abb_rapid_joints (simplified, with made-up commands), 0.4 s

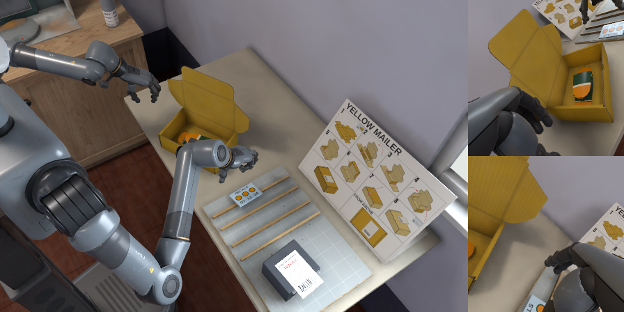R joints 4 34 -21 122 10 -80 39, 526 -231 973, 1 0 -100, 100 -8 1, 96, tips 17 -13 122, 29 107 123, 6 107 125, -13 41 66. L joints 20 77 -40 132 50 -49 28, 493 188 1004, 1 0 -100, -82 57 -1, 36, tips 16 -20 123, 26 -73 124, 6 -73 124, -15 -73 121. Torso joints 757. Base. Camera 21 -731 2019, 41 42 -81, 71 -70 0
T_ROB_R: MoveAbsJ [3.6,33.7,-21.3,122.5,10.5,-79.9,39.5], v10, fine, tool0;
T_ROB_R: g_MoveTo 96.0;
T_ROB_R: Set_thumb [17.0,-12.6,122.0];
T_ROB_R: Set_index [29.1,106.6,123.2];
T_ROB_R: Set_middle [5.6,107.0,124.8];
T_ROB_R: Set_ring [-13.1,40.5,66.3];
T_ROB_L: MoveAbsJ [19.8,76.8,-40.2,132.3,50.2,-48.6,28.2], v10, fine, tool0;
T_ROB_L: g_MoveTo 36.2;
T_ROB_L: Set_thumb [16.4,-20.3,123.4];
T_ROB_L: Set_index [25.9,-73.1,124.4];
T_ROB_L: Set_middle [5.6,-73.1,124.1];
T_ROB_L: Set_ring [-14.9,-73.1,120.8];
Set_torso [757.0];
Set_base [0.0,0.0,0.0];

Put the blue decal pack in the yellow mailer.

T_ROB_R: MoveAbsJ [-1.8,36.8,-15.8,120.1,12.7,-73.9,38.6], v200, fine, tool0;
T_ROB_R: Set_index [28.6,106.7,123.4];
T_ROB_R: Set_middle [5.6,107.2,124.7];
T_ROB_R: Set_ring [-13.2,40.5,66.4];
T_ROB_L: MoveAbsJ [19.8,76.8,-40.1,132.3,50.3,-48.6,28.2], v10, fine, tool0;
T_ROB_L: Set_index [25.7,-73.1,124.3];
T_ROB_L: Set_middle [5.6,-73.2,124.1];
T_ROB_L: Set_ring [-14.8,-73.2,120.8];
